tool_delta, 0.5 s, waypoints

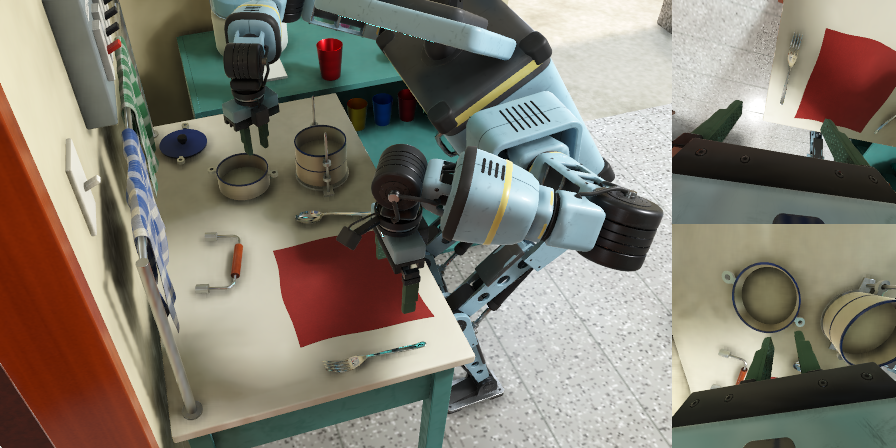R -204 886 1186, 0 100 -1, 78 0 63, 30. L 69 801 712, 0 100 0, -28 0 96, 110. Base. Camera 1145, -2 69 72, 100 3 0

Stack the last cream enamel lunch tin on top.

R500451523500500433500 L500500500
